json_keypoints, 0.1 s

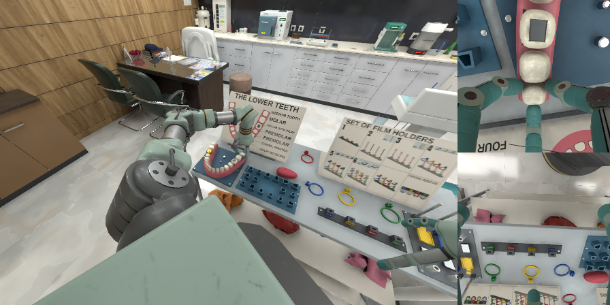R 436 -120 256, 0 0 -100, 0 100 0, 142, tips 0 -82 147, 71 41 147, -71 41 147. L 461 487 49, -3 1 -100, -72 69 3, 29, tips 0 23 147, 20 -11 146, -18 -11 146. Base. Head 54 46. Camera 73 68 646, 40 56 -72, 81 -58 0
{"right": {"points": [436.5, -119.6, 375.5, 435.9, -200.6, 255.5, 436.3, -38.5, 255.6], "thumb": [0.0, -81.8, 146.7], "index": [70.7, 40.8, 146.7], "middle": [-70.7, 40.8, 146.7]}, "left": {"points": [464.3, 485.7, 168.6, 443.4, 503.7, 49.3, 478.8, 470.1, 48.0], "thumb": [0.0, 23.1, 146.6], "index": [19.7, -11.3, 146.4], "middle": [-18.4, -10.6, 146.2]}, "base": [0.0, 0.0, 0.000], "head": [0.951, 0.802]}

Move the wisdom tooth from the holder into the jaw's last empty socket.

{"right": {"points": [436.4, -119.7, 375.6, 435.8, -200.6, 255.5, 436.1, -38.5, 255.7]}, "left": {"points": [470.5, 476.3, 184.3, 443.2, 505.4, 65.4, 491.2, 450.0, 63.4], "thumb": [0.0, 38.7, 146.6], "index": [33.2, -19.3, 146.4], "middle": [-32.9, -18.6, 146.2]}, "base": [0.1, 0.0, 0.000]}
